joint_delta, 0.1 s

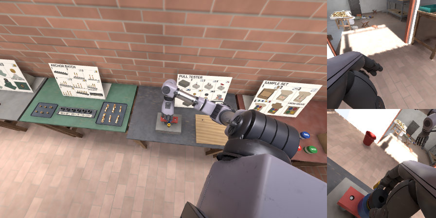R joints -1 35 101 72 -109 -101, 327 -367 984, -1 0 -100, -44 90 0, 35, tips 17 23 124, 23 73 125, 5 74 125, -13 67 122, -32 67 110. L joints -39 9 134 144 87 -52, 232 327 981, 50 12 -86, 35 -94 7, 96, tips 15 12 123, 26 -105 124, 5 -106 125, -16 -106 122, -40 -102 103. Torso joints 655. Base. Head -59 63. Camera 193 -54 1748, 23 -39 -89, -86 -51 0

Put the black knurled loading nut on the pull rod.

R407583556567717687485t504538484i498475493m500484494r500500500l500500500 L499500501500500500500 B500500500 E500500
